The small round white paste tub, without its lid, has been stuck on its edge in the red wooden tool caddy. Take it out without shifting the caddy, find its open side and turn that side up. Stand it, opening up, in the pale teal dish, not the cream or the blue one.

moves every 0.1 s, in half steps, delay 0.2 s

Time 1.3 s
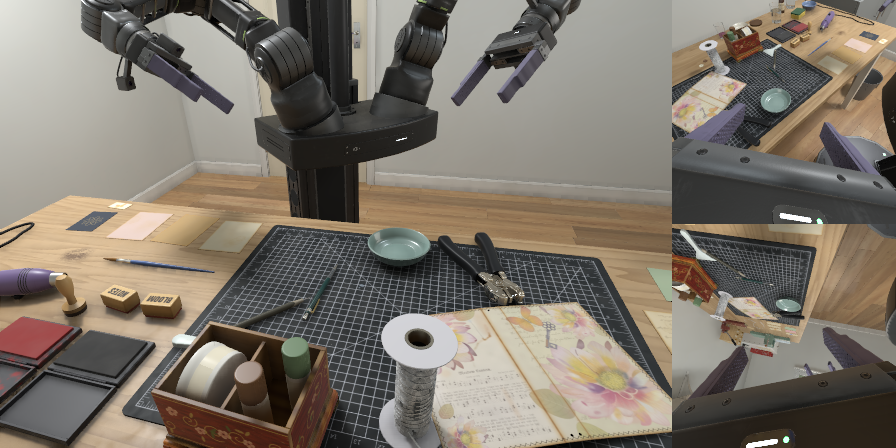C529 R444537436578552464516539591110e416490540 L562541438435562457461522590110e585455537

hold
R502502486499508503500
R503504461499518507500
R504508433499530512500
R504510411498544514495
R507510398499552512500e522456482
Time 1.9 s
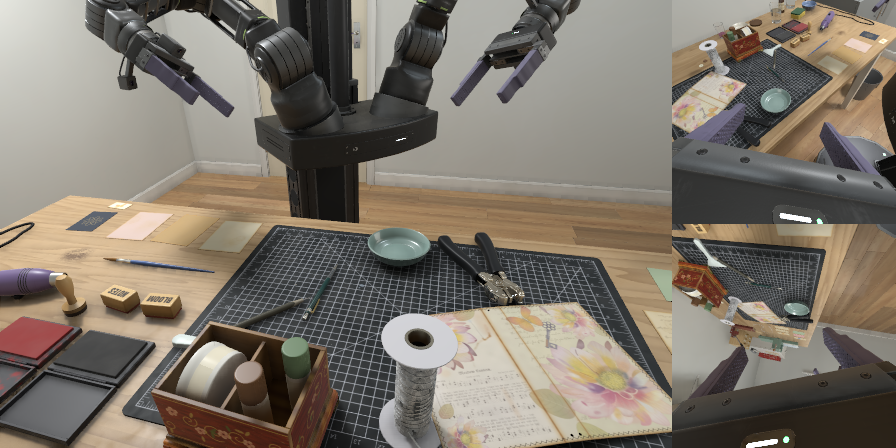C529 R444538430572554457523539589110e417488540 L562541438435562457461522590110e585455537

R508508391497556508493
R511506387498560505500
R512504389498560501493
R515504392498560496500
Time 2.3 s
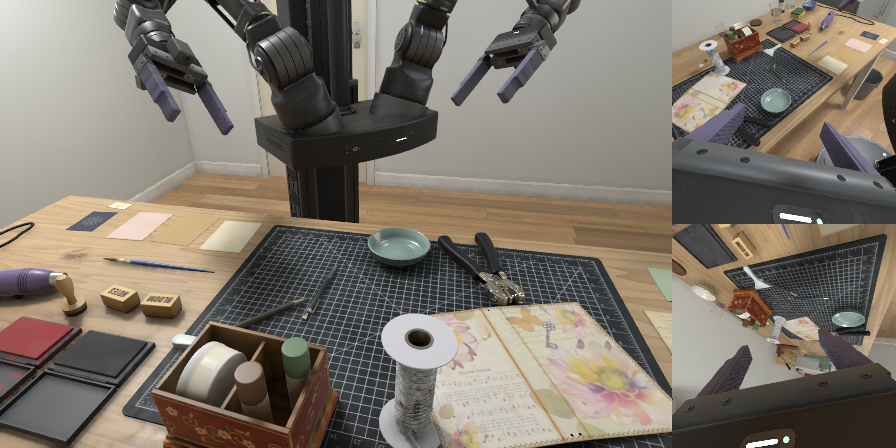C529 R446540404542559431556542571098e423474531 L562541438435562457461522590110e585455537

R516504394498560492494
R518504397499558489500
R521502402498554487500
R525504407501552484493
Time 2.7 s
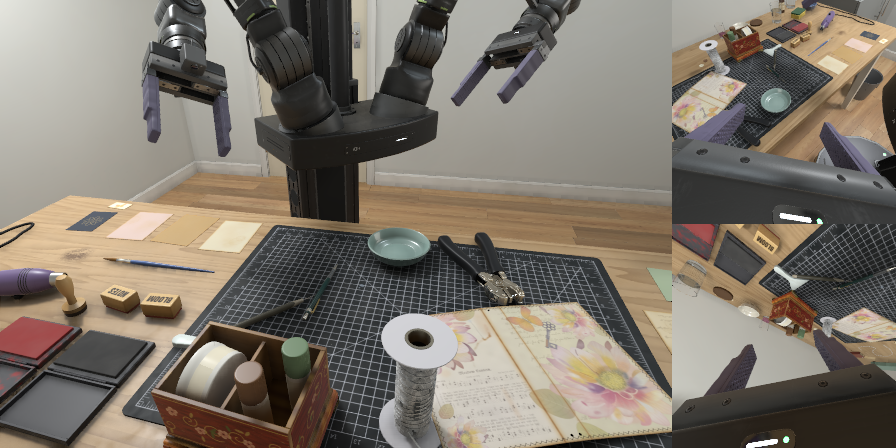C529 R449541380512558420583538541085e434458507 L562541438435562457461522590110e585455537

R528510408504548480500
R528514408504546478494
R532516403507546474500 L499498503
R536522402512544474495
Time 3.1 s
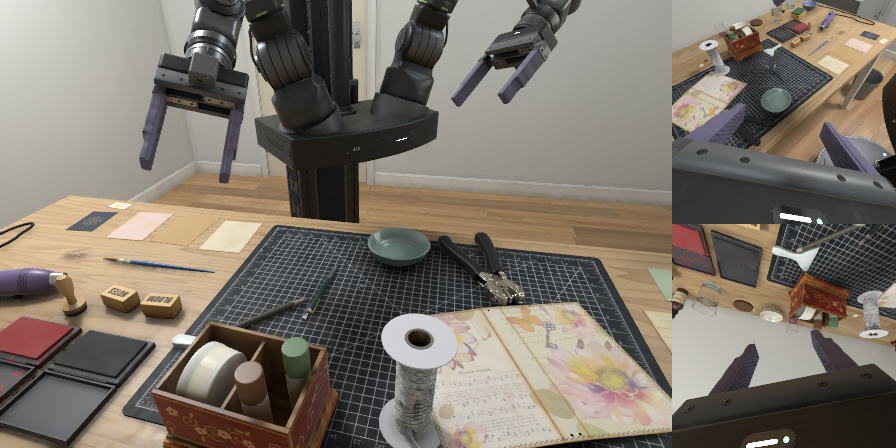C529 R454544359491560421596525508071e446454481 L563541438435562457461522589110e585455537

R538530402516538474500
R536534406517532476500
R532534417517524480500
R527532433515518486500
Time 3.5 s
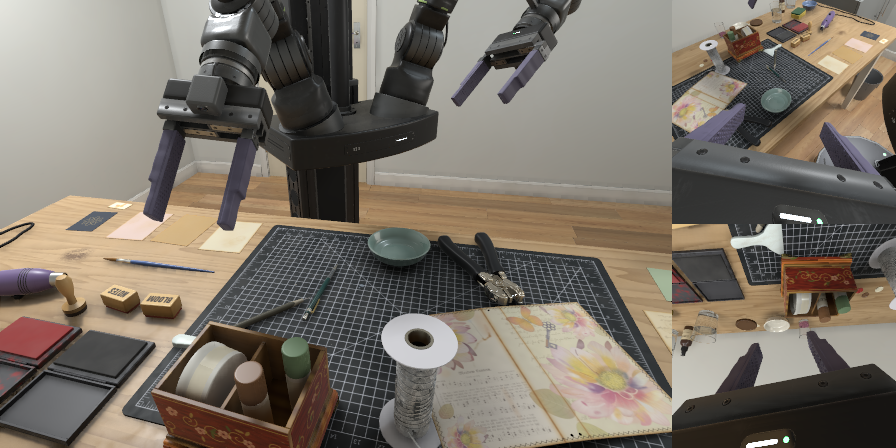C529 R461551338482572433598507481066e451463456 L563541438435562457461522589110e585455537

R518524451513510489500
R512516467507506492500
R505506484503504496500
hold
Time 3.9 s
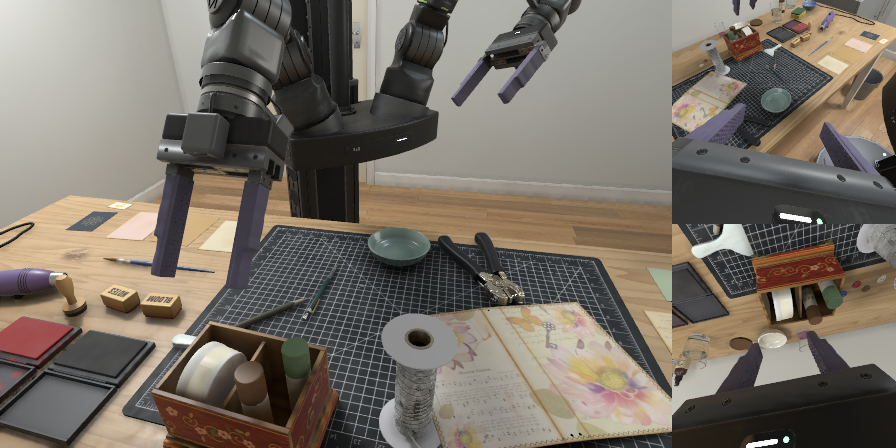C529 R465557326482580442596501471066e455474442 L563541438435562457461522590110e585455537

hold
hold
hold
hold
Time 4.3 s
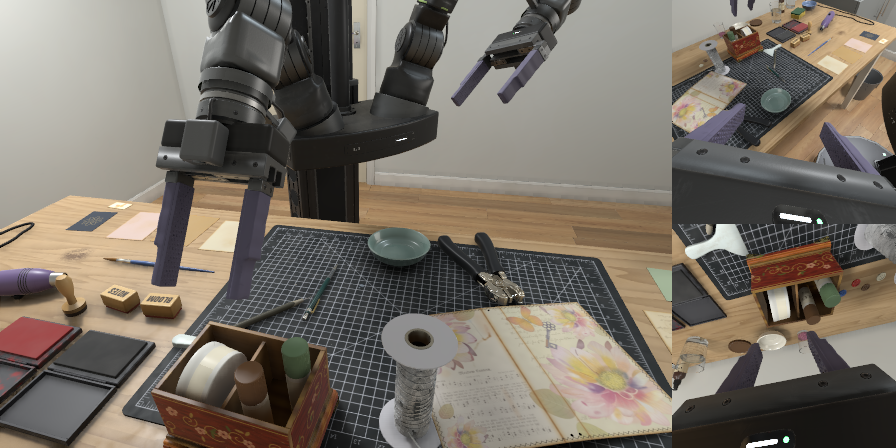C529 R465557325482580443596500471066e455475441 L563541438435562457461522590110e585455537

hold
R500496504
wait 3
R500516491501504502493
R499534480503510505500
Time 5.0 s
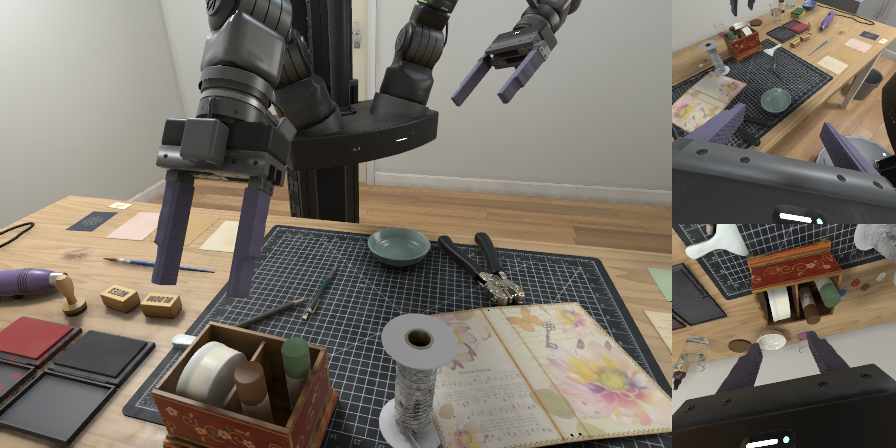C529 R465557325482580442596500471066e455474442 L563541438435562457461522590110e585455537

R497550477504514507500
R497554481501512506493
R497548490500508504500
R497538499499502503493
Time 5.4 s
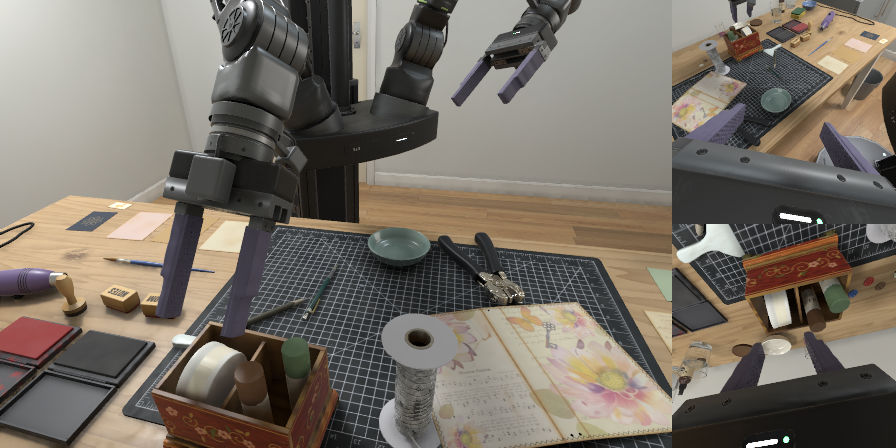C529 R465567321474580446593505463055e460483434 L563541438435562457461522590110e585455537

R499528503
R499518503500500500497
R499510503
hold
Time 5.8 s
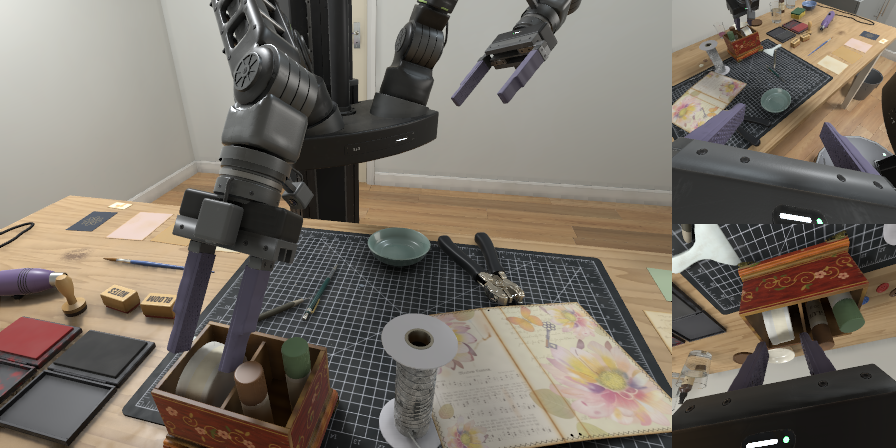C529 R464574320473580447592506462044e461486431 L562541438435562457461522590110e585455537

R499500503
R501498502500500500493
hold
R501498502499500498493
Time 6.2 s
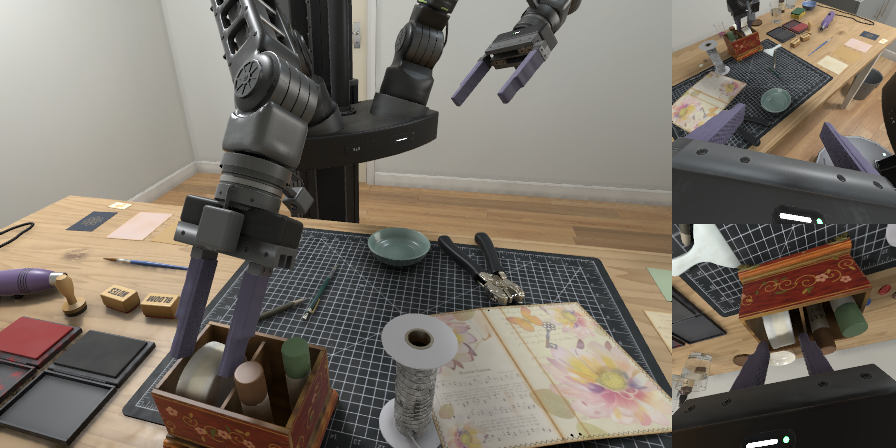C529 R464575320473580447592506462037e462487431 L563541438435562457461522590110e585455537

hold
R499498503500500500493
hold
hold
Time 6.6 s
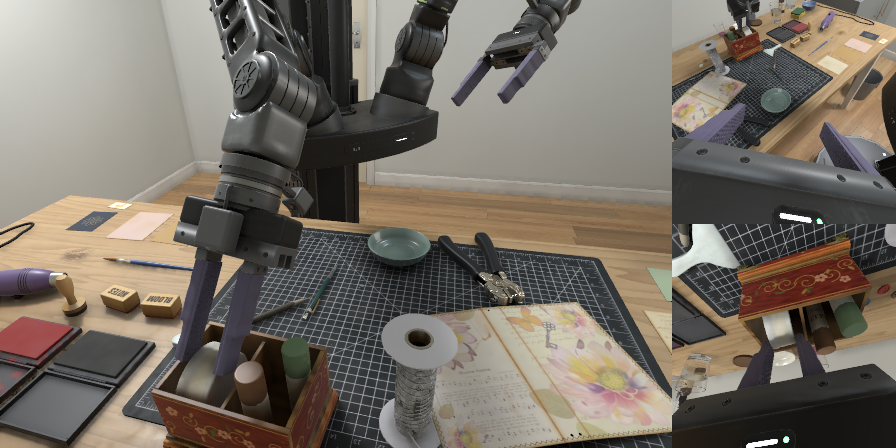C529 R464575320473580447592505462033e461486431 L562541438435562457461522590110e585455537

R499498503498500501504
hold
hold
R501498502
hold
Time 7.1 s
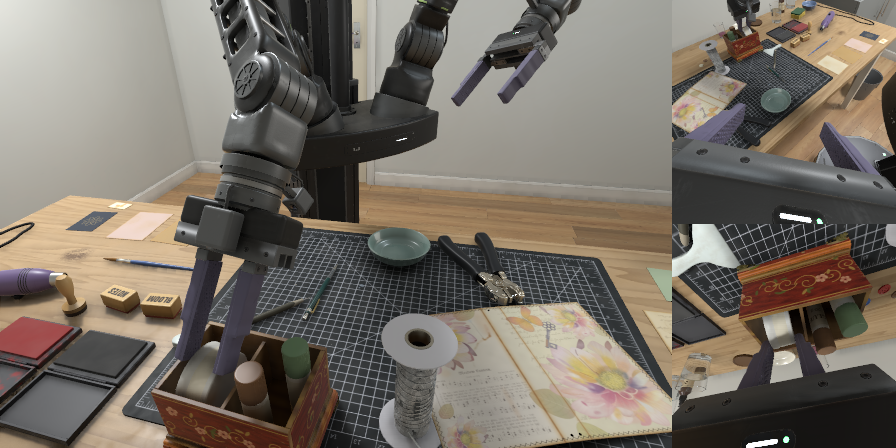C529 R464575320473580446592505462033e461486431 L563541438435562457461522590110e585455537

hold
R501488502
R501474502
R499448503
R499426503
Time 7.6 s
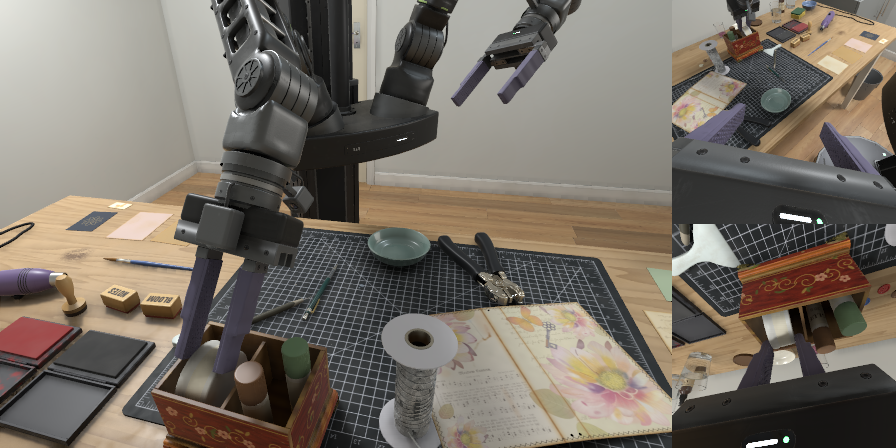C529 R465573320473580446592506462033e461485432 L562541438435562457461522590110e585455537

R501406502
R501398502500498500500 L500498500
R504398504496494502500 L496496493497496499500
R507404510489488505500 L490494485496492500500
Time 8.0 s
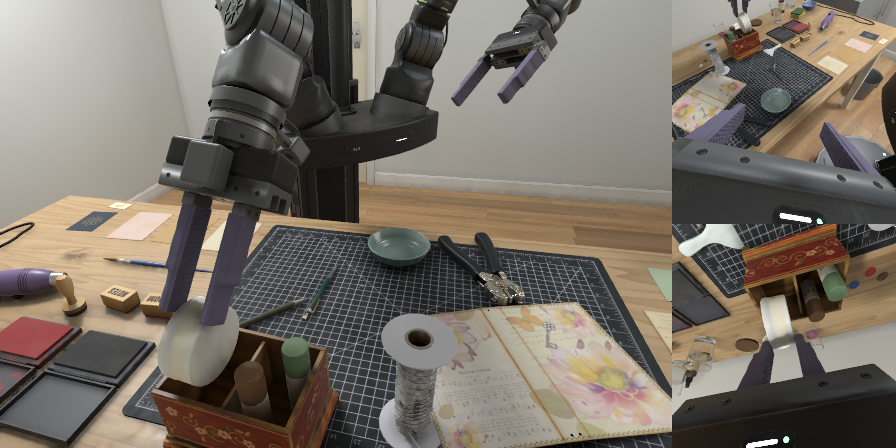C529 R465555320473580446593506463033e460480436 L563541438435562457461522590110e585455537

R515416517483480511500 L482490473491486500500
R519430520479472515500 L476486461488480499500
R524444526473464522500 L470482450487476500500
R527454531471458528500 L466480441487474502500
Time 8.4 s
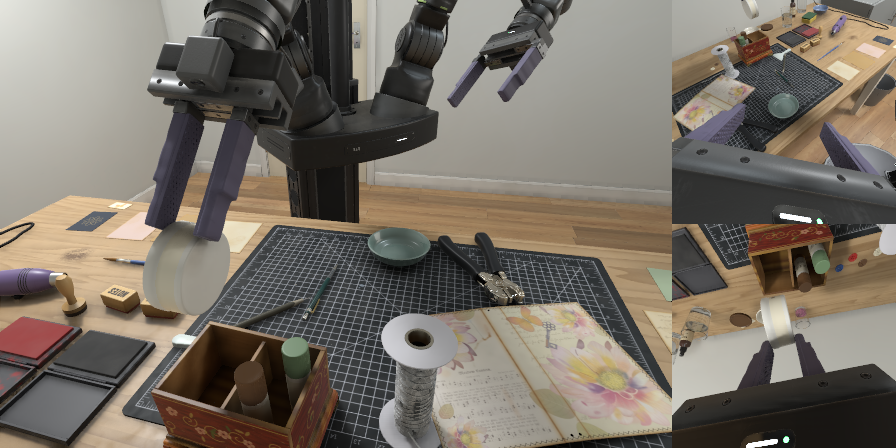C529 R467537323476571434597509476033e457469446 L559539432440560447452527584110e584454539

R529466535474458533500 L463478440489472505500
R529474535476458537500 L461474441490470507500
R530480537477458538500 L461474444493472508500
R528484538479458539500 L461474444496474511500
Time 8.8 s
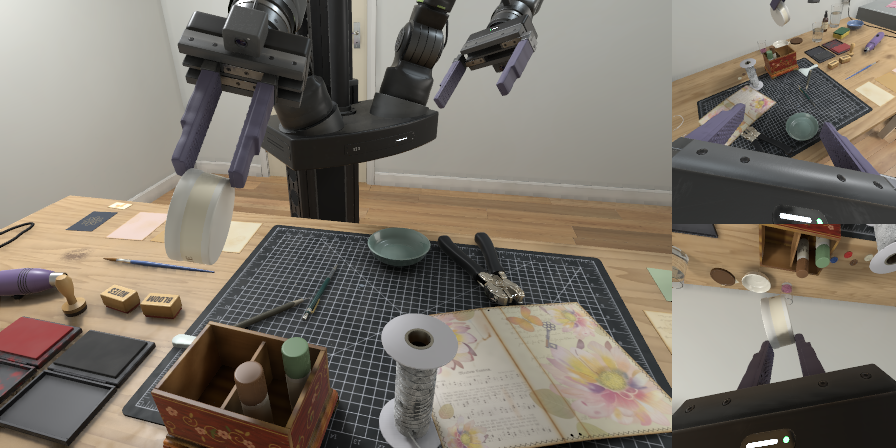C529 R474529330486551415595531503033e454460459 L551534418450553431436531570110e582454537

R528490538480460541500 L461474444499474512500
R529494539481460543500 L459476445502474513500
R530496541481460543500 L458476447504474516500
R530500541483460542500 L458478452506474517500
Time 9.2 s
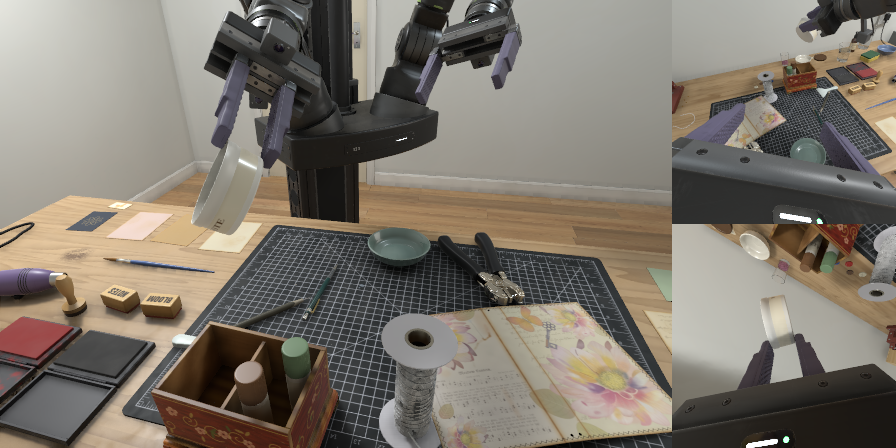C529 R480527338500536407576560523033e451457467 L541530406460549422421525556110e579454531

R525504537485464537500 L464482460508478516500
R520504530487472529500 L470486466509484513500
R518504527490474525500 L475486468508486512500e521518467
R519506533487470529500 L471486465511484513500e540528455
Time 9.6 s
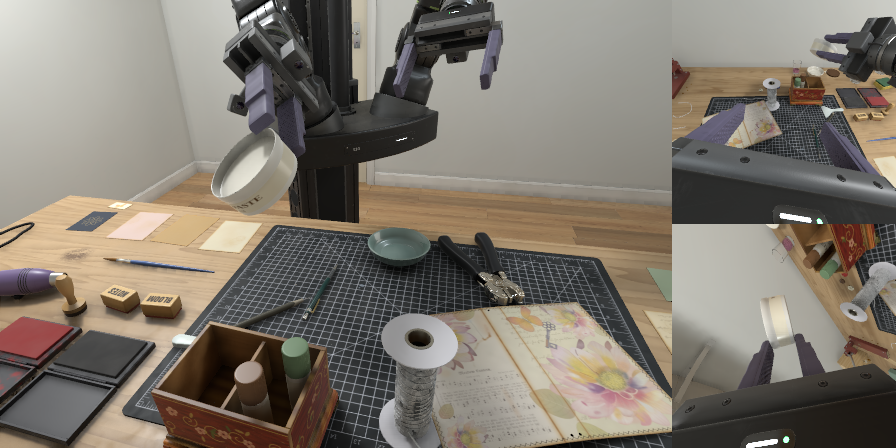C529 R485529346516528405550581532033e449456471 L533527396467550420411511543110e576455524

R523510542484462535500 L465486462517480516500e529532445
R527516549483458538500 L457488459521480519500
R529518553483454538500 L453494461522480518500
R527518554481452534500 L458498465524480517500
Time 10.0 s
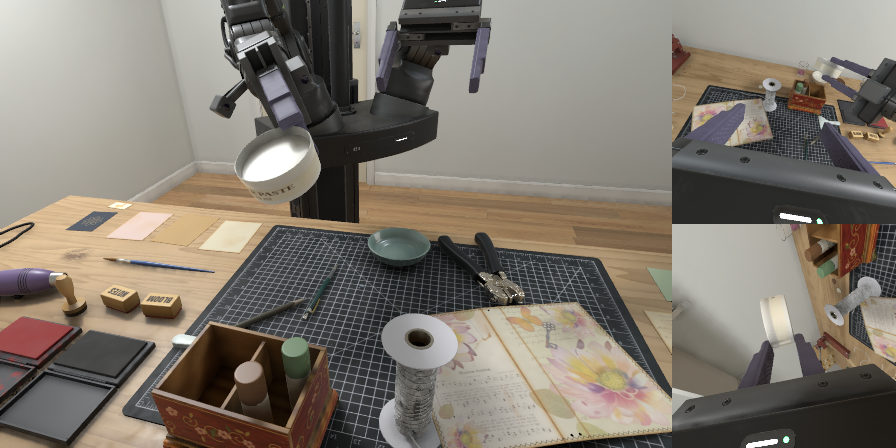C529 R490532354534525409519593532033e447456473 L525525388473557423405496531110e581461513

R526520556482450531500 L459500467526482516500
R528522560482448527500 L462504468528482515500
R527520563480446523500 L462506472528482515500
R523518560482448518500 L466506477526484512500
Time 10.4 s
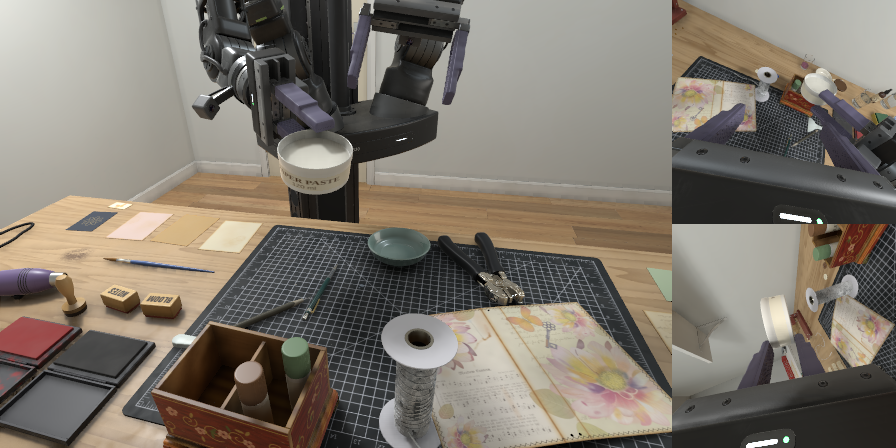C529 R496537366560525424486597520033e445456473 L516525379476569432403480514110e576469498

R518516554484454513500 L472506480522486509500
R513512545488464508500 L479506486517490507500
R513508534491472504500 L484504490513494504500
R508502521495482503500 L491502496508496503500
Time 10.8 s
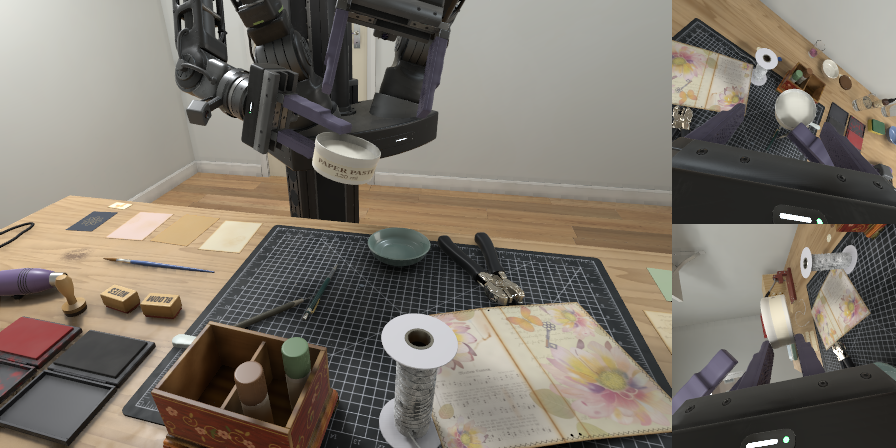C529 R500541377580525445471596502033e444459469 L509527375477579443404471499110e566477488

hold
hold
R502496504497500499500
hold
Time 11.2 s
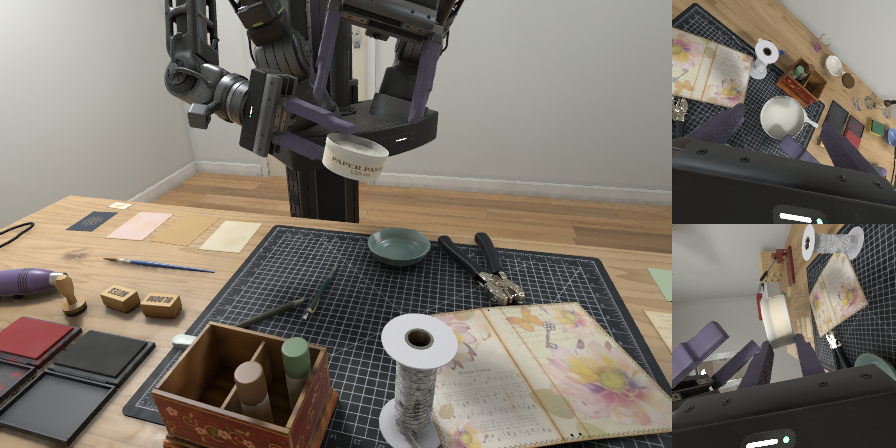C529 R501542379584525451470595498033e444459467 L508528374477581446405470496110e564479485

hold
L503496505
hold
L500496504
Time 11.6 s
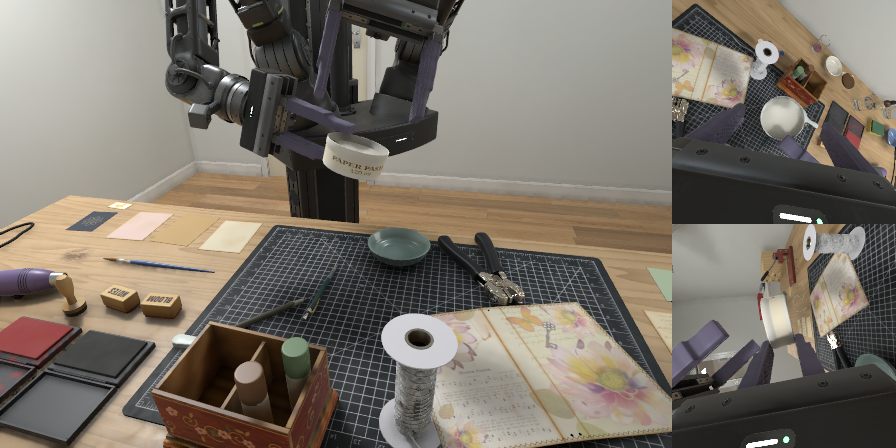C529 R501542379584525451470595498033e444459467 L508528374477581446405470496110e564479485

hold
hold
L497510495500500500493
L494524487
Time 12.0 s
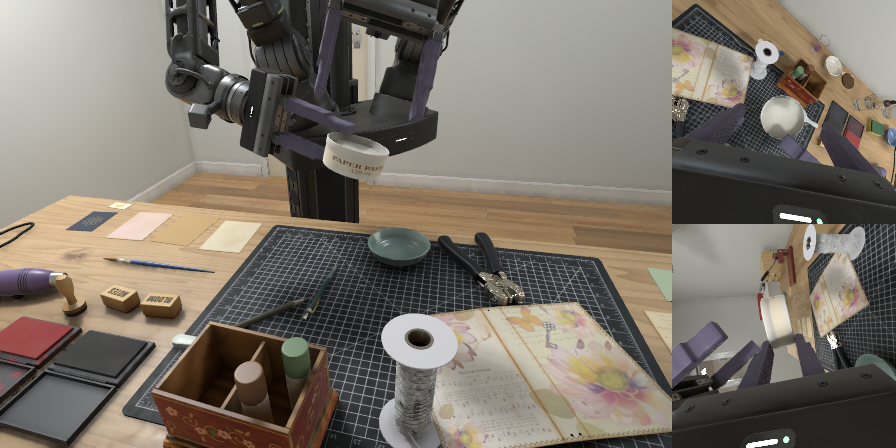C529 R501542379584525451470595498033e444459467 L508528374477581446405470496110e564479486

L490534480
L492536479
L493532486500500500493
L493522495500500500493
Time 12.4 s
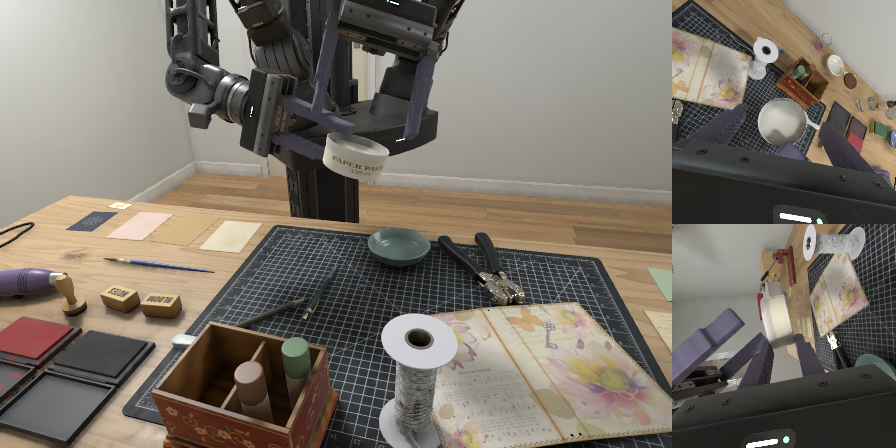C529 R501542379584525451470595498033e444459467 L506535370477581446405470496103e561484482

L496512500498500501493
R499496503 L499506503498500501493
L502500504500500500496
hold
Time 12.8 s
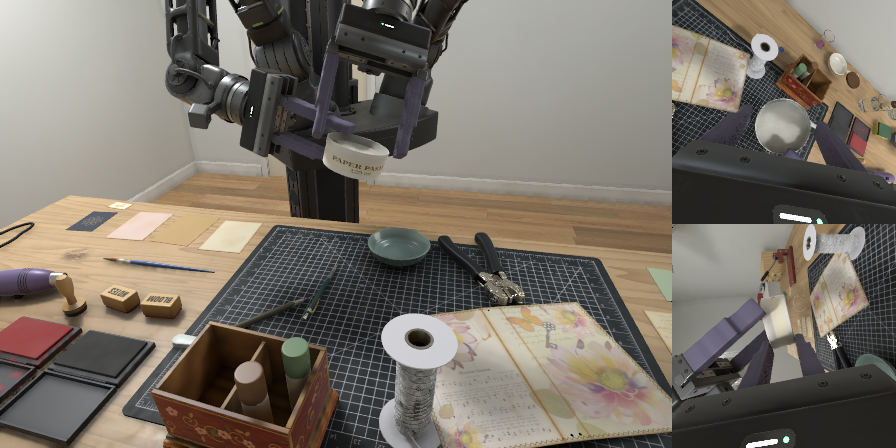C529 R501541379584525451470595497033e444459467 L505538369477581446405470497089e560485481

hold
L501496502500500500493
hold
L499498503498500501493
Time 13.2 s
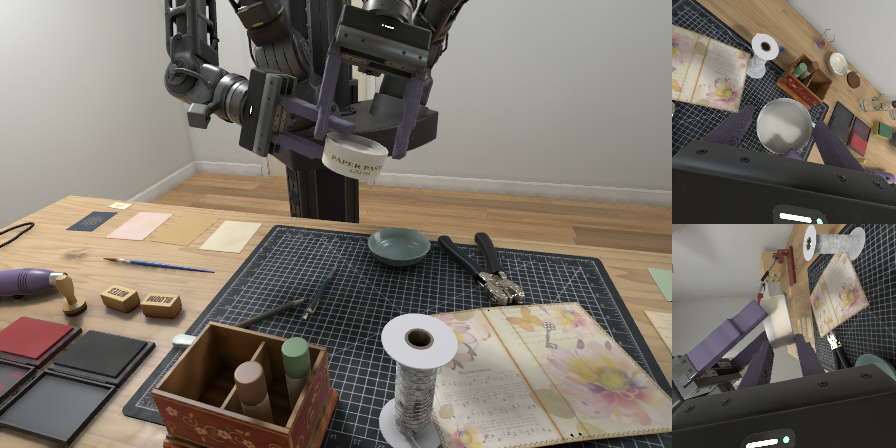C529 R501541379584525451470595497033e444459467 L505538369477581446405470497081e560486480

L500498504
L502498504500500500493
hold
hold
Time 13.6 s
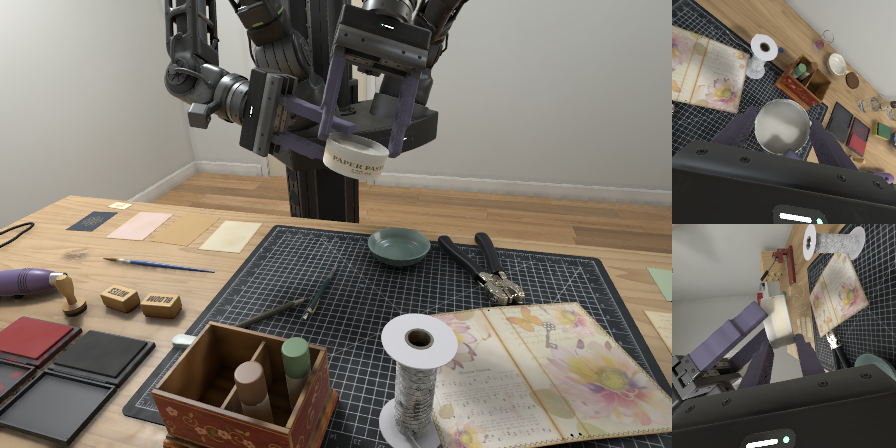C529 R501541379584525451470595497033e444459467 L505538369476581446405470497076e560485480

hold
R501498502500500500519
hold
L502498504
hold
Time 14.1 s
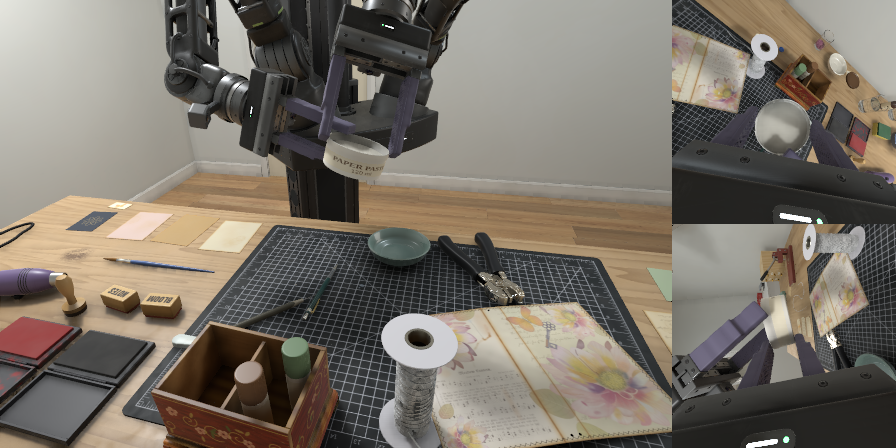C529 R501542379584525452470595498035e444459467 L505538368477581446405470496076e560486480

hold
hold
R498496510498500501505
R494496523
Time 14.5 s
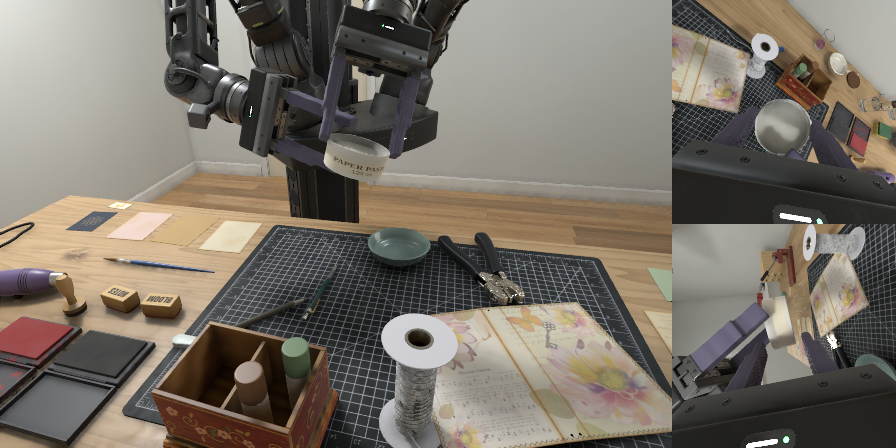C529 R501541379584525451470595498052e444459467 L505539369477581446405470497076e560486480

R488494538500500500505 L503502510
R483494551 L508512516
R470486555500500500505 L514526529500502496500
R455476549 L522540545500506491500
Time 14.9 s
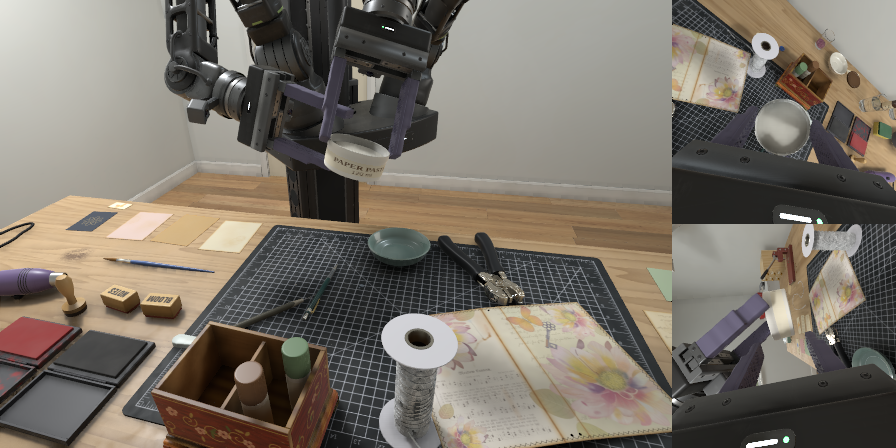C529 R499541385584525451470595497062e444458470 L505539369477581446405470497076e561485481

R449470537500500500505 L530550561499512485500
R450470525 L539560572498518479500
R458472514500498500505 L542566580499520476500e525462537
R468478507 L542570580501520475500
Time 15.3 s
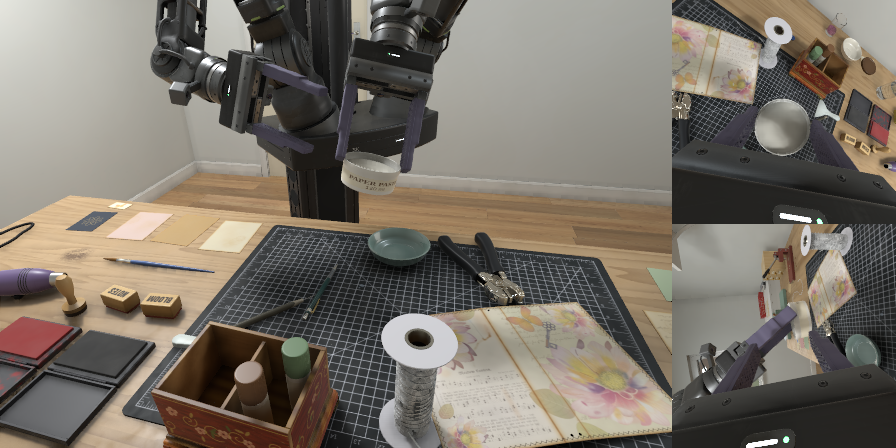C529 R488535395583525451470595498072e444454483 L512551382481582447402481505076e570478488

R481486503499500498517 L537576573502520477500
L533584562502514481500
R499498503500500500525 L524580548502508490500
L513568531
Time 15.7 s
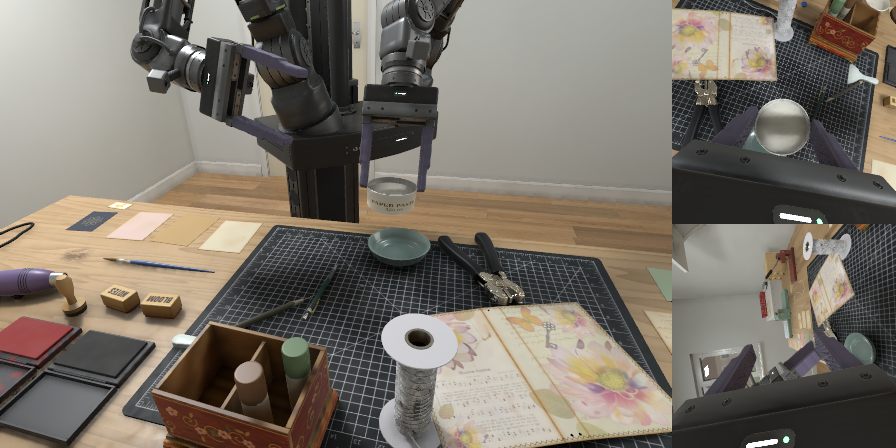C529 R483532395584524451471596497094e444454484 L520569397488585449402498519076e572472493

L510554520501500497500
R501498502 L506538513
L502522508500500500500
hold
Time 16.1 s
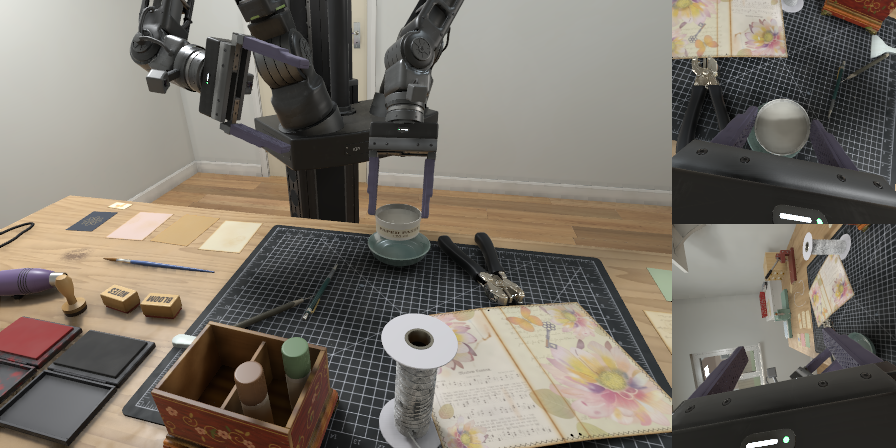C529 R483532395584525451470595497110e444454484 L523581401490586449402500520076e570473491

hold
hold
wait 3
L500496500
hold
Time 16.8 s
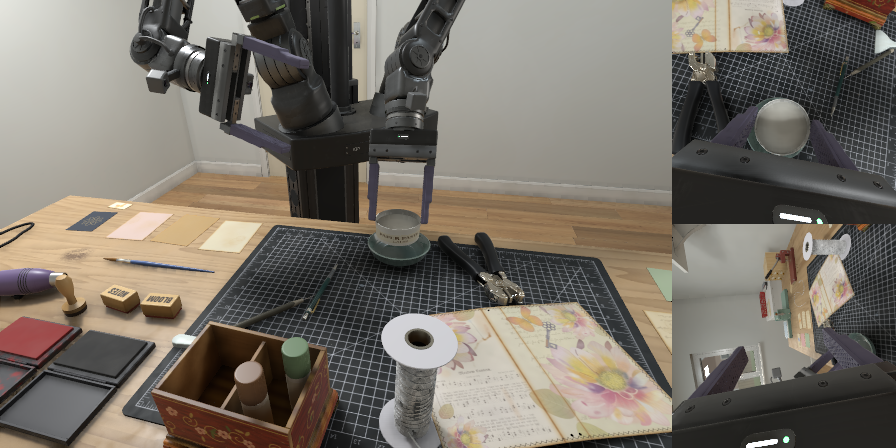C529 R483532395584525451470595497110e444454484 L523583401489586449402500520076e570474491

hold
hold
L502508504
L502518504
L504526503
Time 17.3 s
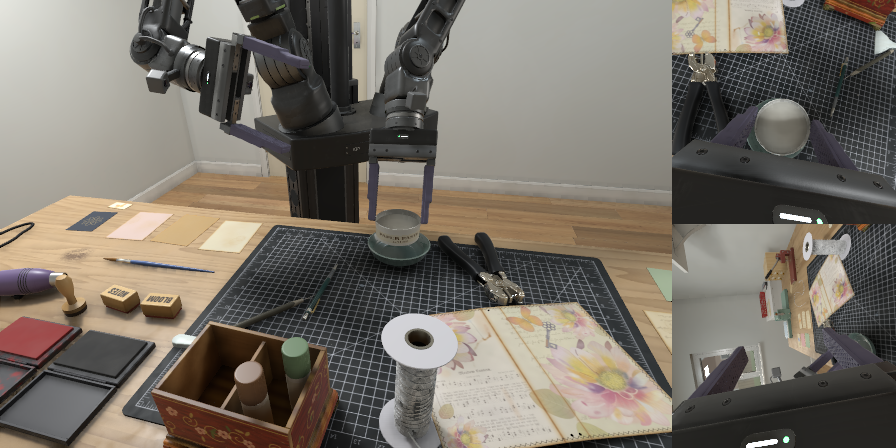C529 R483532395584525451470595497110e444454484 L523583401489586449402500520076e570474491

L502528504
L502522504
L501516502
L501512502
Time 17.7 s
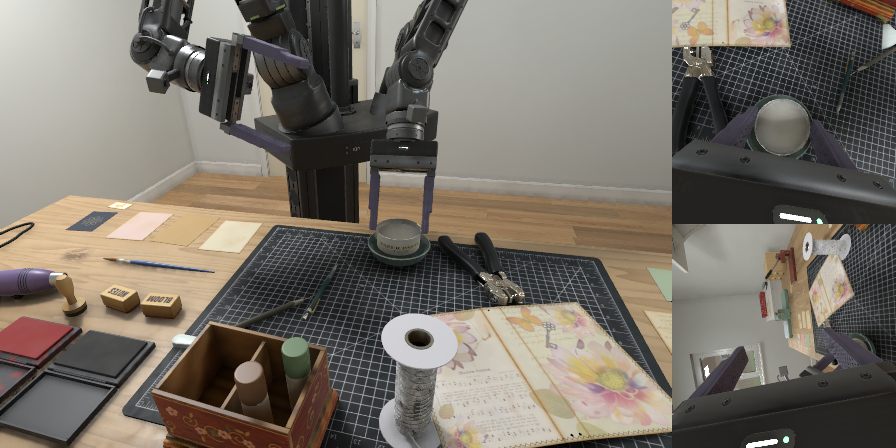C529 R483532395584525451470595497110e444454484 L523589401489586449402500520076e568476488

L501506502
hold
hold
hold
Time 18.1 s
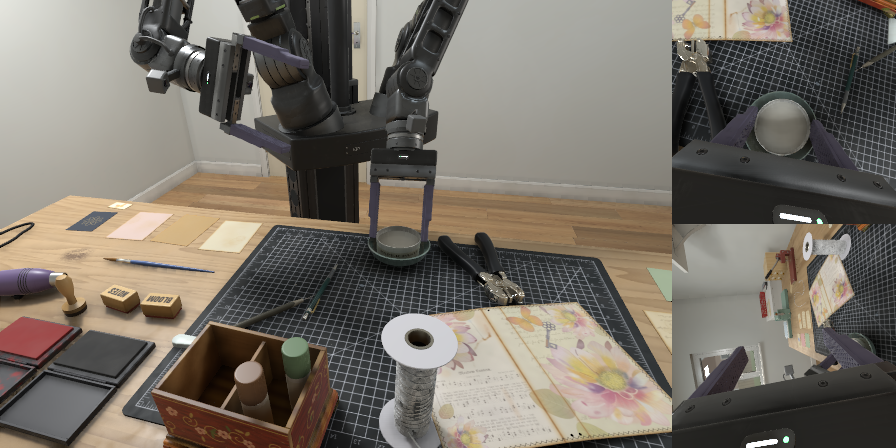C529 R483532395584525451470595497110e444454484 L523591401489586449402500520076e567477488

L501496502498502501510
L501496502498502501508
L502498504
hold
hold
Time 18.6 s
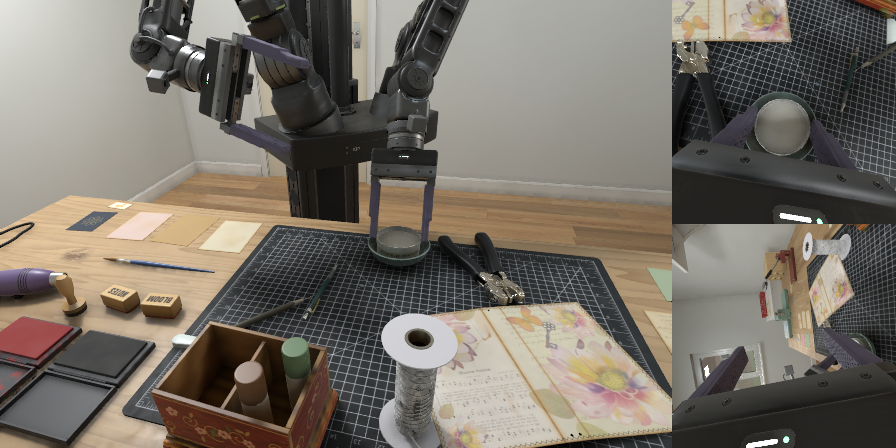C529 R483532395584525451470595497110e444454484 L523591401488585449402499521079e567477488

hold
L499492503
L499478503
L502460508500500500510
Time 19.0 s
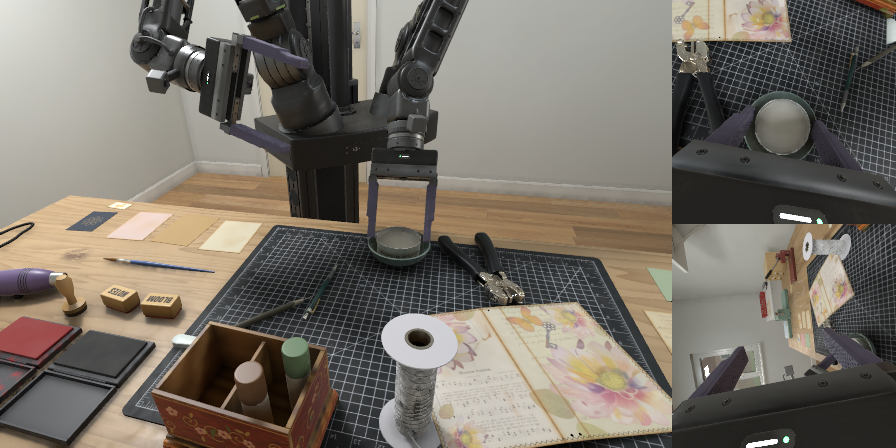C529 R483532395584525451470595497110e444454484 L523591401488585449402499521084e567476488

L505442520
L507424532500500500526
L510416547
L510422551
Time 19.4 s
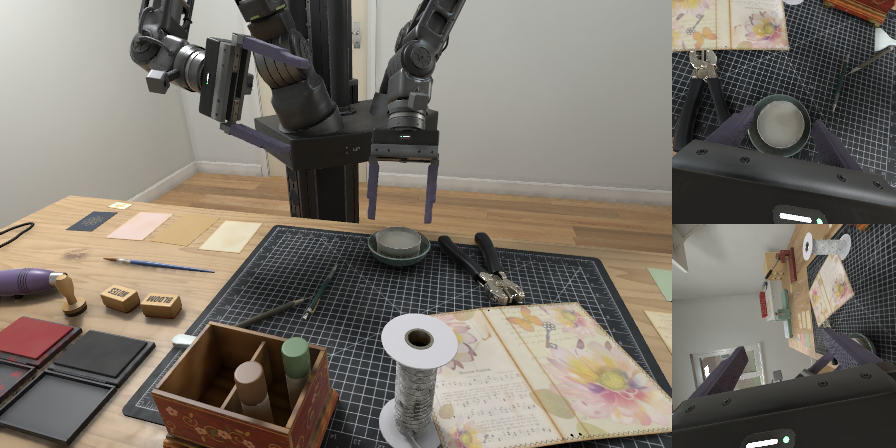C529 R483532395584525451470595497110e444454484 L524581404489585449402499521084e570473492

L509436545
L506454535
L504470522
L502484513
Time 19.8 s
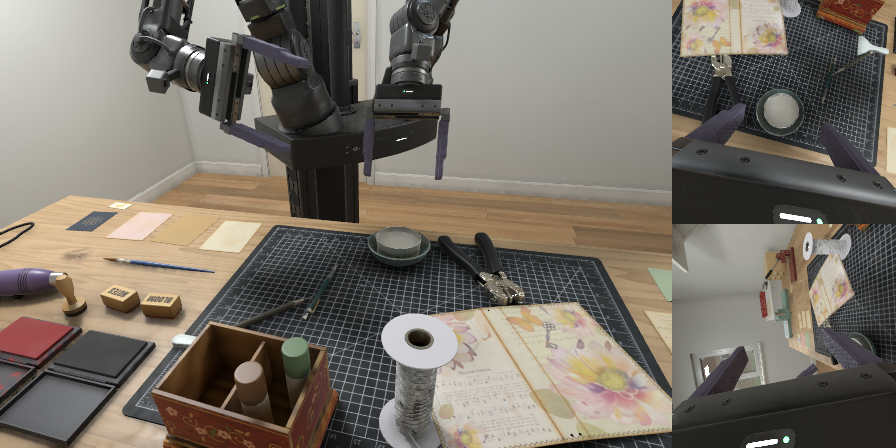C529 R483532395584525451470595497110e444454484 L526564414489585449402499521110e577462507

L501494506
hold
hold
hold
hold
